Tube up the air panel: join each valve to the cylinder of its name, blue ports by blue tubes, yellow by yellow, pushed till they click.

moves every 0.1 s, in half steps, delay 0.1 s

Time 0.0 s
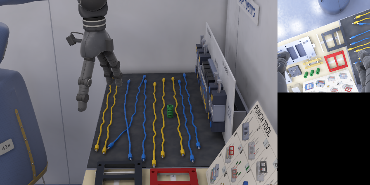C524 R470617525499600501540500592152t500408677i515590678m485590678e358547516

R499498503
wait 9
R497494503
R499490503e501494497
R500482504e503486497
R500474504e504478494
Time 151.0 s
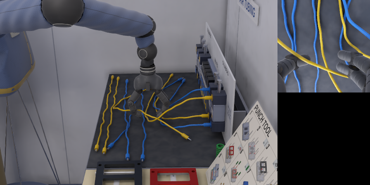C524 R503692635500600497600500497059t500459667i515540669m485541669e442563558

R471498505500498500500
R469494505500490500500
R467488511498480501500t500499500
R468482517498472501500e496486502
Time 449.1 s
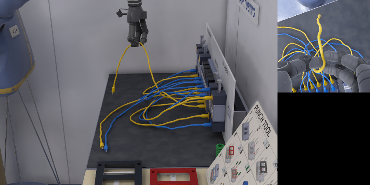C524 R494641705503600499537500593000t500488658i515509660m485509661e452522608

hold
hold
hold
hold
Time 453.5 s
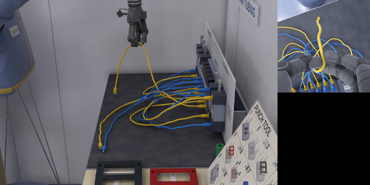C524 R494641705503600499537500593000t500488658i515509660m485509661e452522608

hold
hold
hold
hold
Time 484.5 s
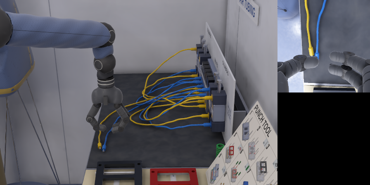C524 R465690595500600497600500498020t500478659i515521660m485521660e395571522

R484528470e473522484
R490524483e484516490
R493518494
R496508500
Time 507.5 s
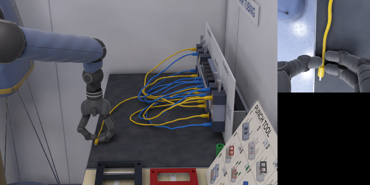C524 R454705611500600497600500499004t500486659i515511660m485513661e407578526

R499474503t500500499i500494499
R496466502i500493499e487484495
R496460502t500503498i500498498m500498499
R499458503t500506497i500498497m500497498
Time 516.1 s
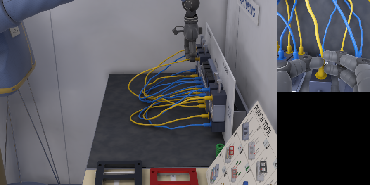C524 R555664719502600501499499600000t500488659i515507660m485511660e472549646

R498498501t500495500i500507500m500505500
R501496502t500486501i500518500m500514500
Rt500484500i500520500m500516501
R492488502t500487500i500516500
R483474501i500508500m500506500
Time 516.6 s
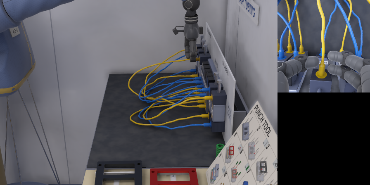C524 R555664719502600501499499600023t500476659i515521660m485522660e472549646

R474458497e489470494
R465442490e483460482
R455436475
R450436450
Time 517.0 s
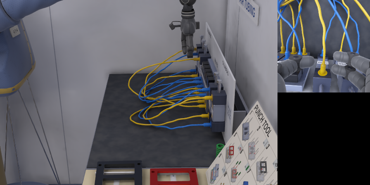C524 R550656717503600501499500600036t500470659i515529660m485528660e469542642

R452446430
R459460416
R467474405498498501500e474478420
R475484399498494501500e471480419
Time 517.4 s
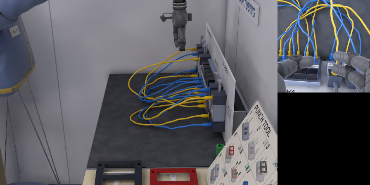C524 R540644700503600501499499600036t500470659i515529660m485528660e461531619

R481488401499490498500e470488417
R484492399499488498500e468494418
R490494397498488496500e467498418
R494496397500488496500e467500420
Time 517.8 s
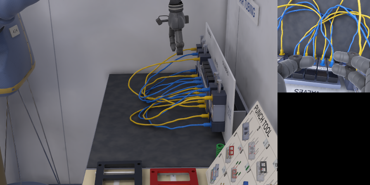C524 R536643681505600501492500600036t500470659i515529660m485528660e455529605

R495500399500486496500e467504423
R497502398500484496500e466506426
R500504396500484496500e465510428
R503504397500484496500e464512431
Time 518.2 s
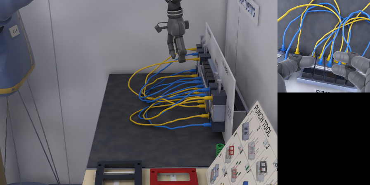C524 R536643658508600502481499598036t500470659i515529660m485528660e446528587

R506506398499484494500e469532424
R508506399499484494500e472548420
R510510398500486496500e472542429
R513512399502486495500
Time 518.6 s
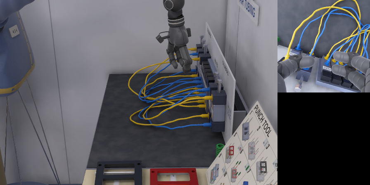C524 R537645635512599504469500595036t500470659i515529660m485528660e438534570

R514514401502484495500e473548437
R516516402499486494500e478552444
R521520402499488494500e482540457
R526522404500486496500e488546464
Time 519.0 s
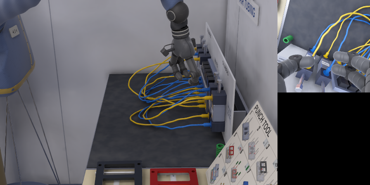C524 R541649612515599508459499591036t500470659i515529660m485528660e431543557

R529528410500488496500e496558467
R534534412500490496500
R540542420501492497500
R545550431e529552504
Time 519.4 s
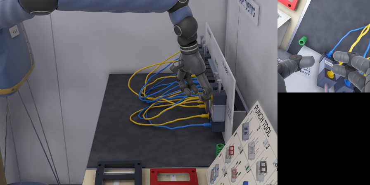C524 R549657589517598511449499586036t500470659i515529660m485528660e430554550

R549560444e538564511
R549572458
R545576473
R536568488
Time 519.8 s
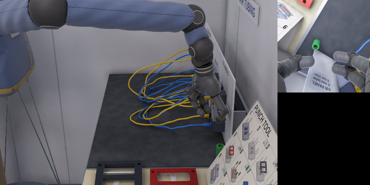C524 R559669578517598511449499586036t500470659i515529660m485528660e436563552

R527556496
R518544501
R513534505
R508522503
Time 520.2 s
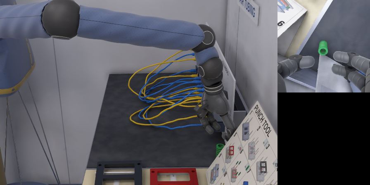C524 R566684575517598511449499586036t500470659i515529660m485528660e444572557

R503512503
R501502502
hold
R497496503
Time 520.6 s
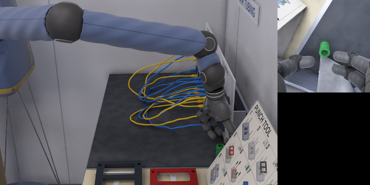C524 R567687575517598511449500586036t500470659i515529660m485528660e444574557

hold
hold
R497514503
R497530503
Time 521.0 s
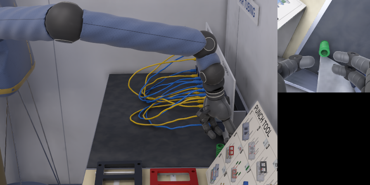C524 R567687576518598511449500586036t500470659i515529660m485528660e444574557

R496538502
R498536501e510524507
R498530501e510520508
R497522503
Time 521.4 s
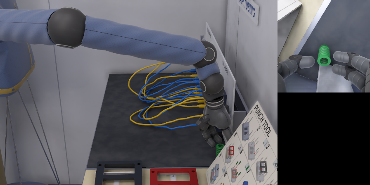C524 R567696576517598511449499586036t500470659i515529660m485528660e445578557

R497514503
R499506503
hold
hold
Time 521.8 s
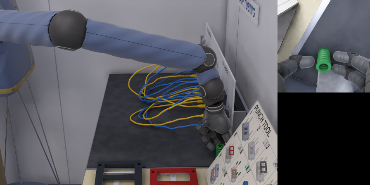C524 R567700576517598511449500586036t500470659i515529660m485528660e446580558

R496496502
hold
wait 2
Rt500507500i500495500m500495500
hold
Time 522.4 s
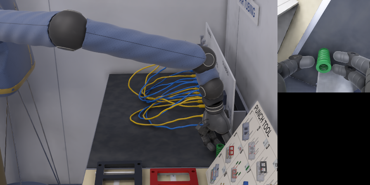C524 R567700576518598511449500586036t500470659i515529660m485528660e446580558

Ri500495500m500495500
Rt500503500i500495500m500495500
Ri500495500m500495500
Rt500502499i500495500m500495500
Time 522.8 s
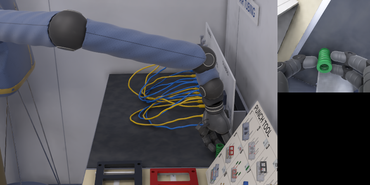C524 R567700576518598511449500586023t500477659i515522660m485522660e446580558

Rt500498499i500499500m500495500
Rm500495500
Rm500495500
Rt500502499i500498499m500500499
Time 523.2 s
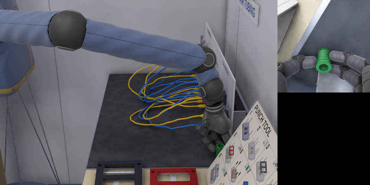C524 R567700576518598511449500586021t500475658i515520660m485516660e446580558

Rt500505499i500497499m500500499
hold
R499490503i500497499m500498499
R496482502t500504499i500496498m500497499
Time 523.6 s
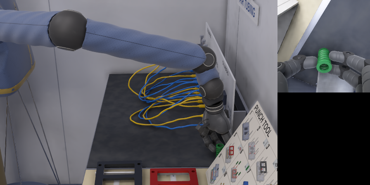C524 R567699576517598511449500586018t500477658i515520660m485516660e446580558

R495470503i500495498
R492458502t500504498i500494497
R484446503t500505498m500497499
R472434506i500493497
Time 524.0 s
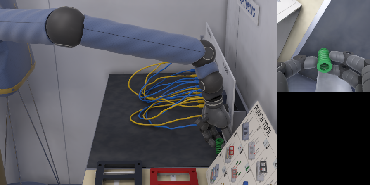C524 R566693576518598511449500586017t500478658i515520660m485515659e444577556

R461422511t500506497m500496498
R446418516i500492496e461458472
R434420524500496500500t500507497i500491496m500495498e454458466
R429426533501490502500m500496499e454466468
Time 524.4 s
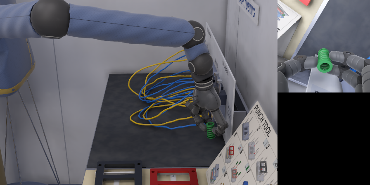C524 R557677578518598511449500586016t500478658i515520660m485514659e436568550

R427434543501484502500e459470473
R427442552499478503500e464472479
R429448561499474503500e471476485
R434454572501474502500e481480491
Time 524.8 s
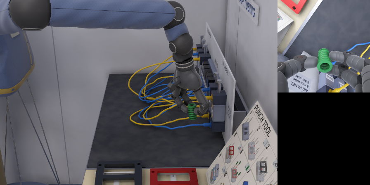C524 R541664588517598512438501578016t500478658i515520661m485514659e425560543

R442458580501472502500e491482500
R447464586502472504500e499482507
R455470594502472504500e509480515
R462476599501470502500
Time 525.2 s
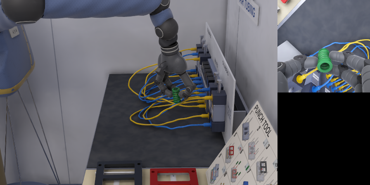C524 R529656605514598516423501564016t500479658i515520661m485514659e420555541

R471482604501472502500
R476490606501474502500
R484498604501476502500e541490541
R491508604500478500500e545492545
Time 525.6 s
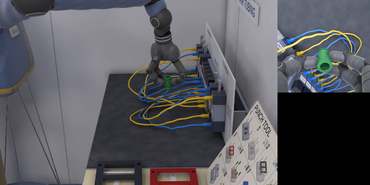C524 R523653630509598518411500546016t500479658i515520661m485514659e428550550

R495526599500482500500e549504544
R500546590e552522540
R502568572e548536533
R503584549502498499500e542548525
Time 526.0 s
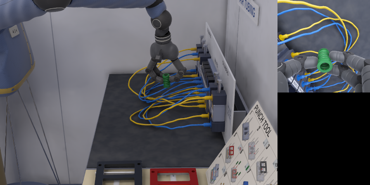C524 R523661647508598518408500538016t500479658i515520661m485514659e437551557

R501586530t500506498i500490495m500497499e533552514
R500578515e522548505
R498566505e513538500
R496552502e511534499
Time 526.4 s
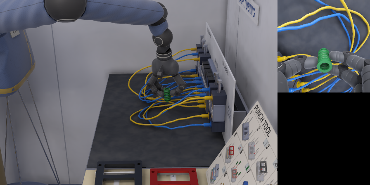C524 R524681653507598519407499537016t500478658i515520661m485514660e445561562

R498536501
R498524501
R498514501
hold
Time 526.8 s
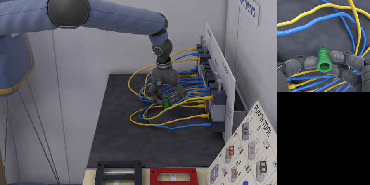C524 R524688653507598519407500537016t500478658i515520661m485514660e446565562

R498498501
hold
hold
R499510503499500503500
R499524503498500505500
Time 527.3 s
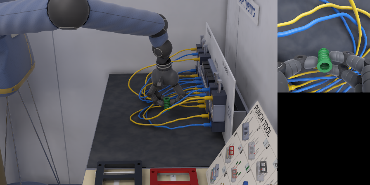C524 R524689653507598519407499537016t500478658i515520661m485514660e447566562

R498534501499500507500
R496534502
R496526502499502503500
R496520502
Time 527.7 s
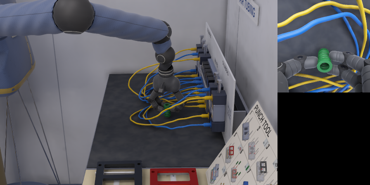C524 R524696653503598519407496537016t500478658i515520661m485514660e449569564

R498512501
R498508501
R499504503
hold
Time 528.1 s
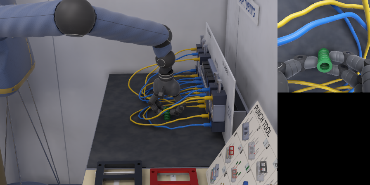C524 R524699653503598519408496538016t500478658i515520660m485514660e450572565

R498500501
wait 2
Rt500505498i500492496m500499500
Rt500502500i500497499
Rt500499500i500501500m500501500
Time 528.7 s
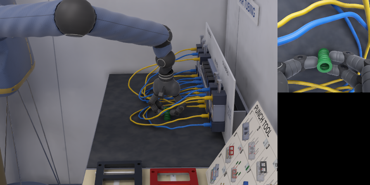C524 R524700653503598518408496538016t500478658i515520660m485514660e450572565

Rt500498500i500502500m500502500
Rt500496500i500504500m500504500
Rt500496500i500504500m500505500
Rt500492500i500509500m500514500
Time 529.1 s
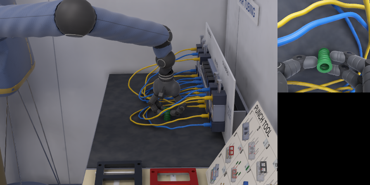C524 R524700653503598518408496538021t500476658i515522661m485516660e450572565

Rt500495500i500505500m500511500
hold
hold
hold
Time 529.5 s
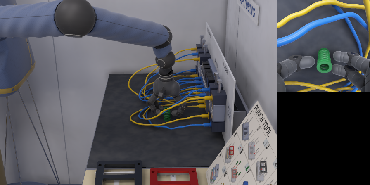C524 R524700653503598519408496538036t500470658i515529661m485528660e450572564

hold
Rt500501500
R497488503i500500499e502496504
R497478503e498488501
R499464503e496482500
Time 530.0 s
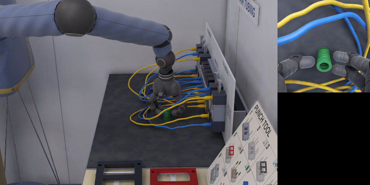C524 R523698653503598519408496538036t500470658i515528660m485528660e450570565

R498452501
R496436502
R496420500
R493406499e479452492
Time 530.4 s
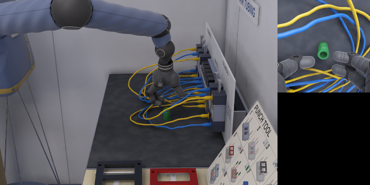C524 R523685653504598519408496538036t500470658i515528660m485528660e447564563

R488398497
R483394492
R478396486
R471398480500506500500e458454475
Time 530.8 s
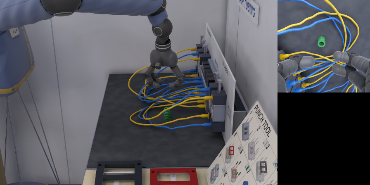C524 R521666651504598519408496538036t500470658i515528660m485528660e442555561

R463404473500514500500
R452412463497520499500
R445422453497522499500
R438432447497524499500
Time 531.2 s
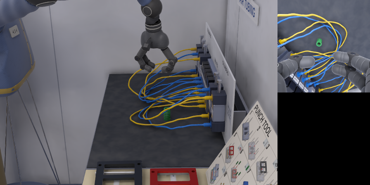C524 R512646644507598517413498548036t500470658i515528660m485528660e430546554

R434444443497524499500e428484450
R437460445497520499500e427470461
R445472453498514501500e437476470
R456480463498508501500e452494472
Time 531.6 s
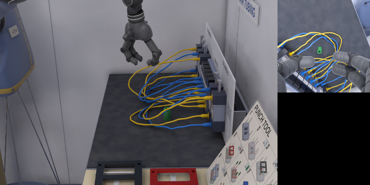C524 R498635630512598514422500563036t500470658i515528660m485528660e410540541

R466486469499504503500
R476492476499502503500
R482494484
hold
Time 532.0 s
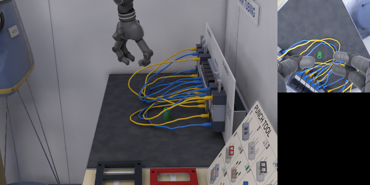C524 R493633624511598514424500564036t500470658i515528660m485528660e405541537

hold
hold
hold
hold
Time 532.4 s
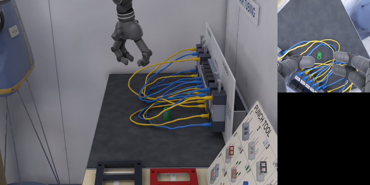C524 R492633624511598514423500564036t500470658i515528660m485528660e404541537

hold
R496496502
hold
hold
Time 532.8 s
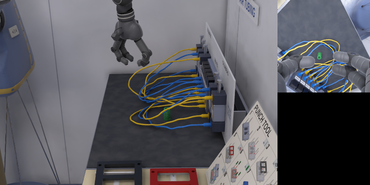C524 R492633624511598514423500564036t500470658i515528660m485528660e404541537

hold
hold
hold
hold
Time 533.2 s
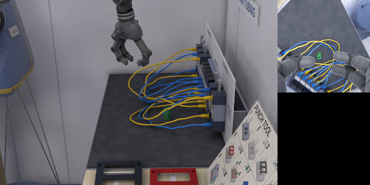C524 R492633624511598514423500564036t500470658i515528660m485528660e404541537

done
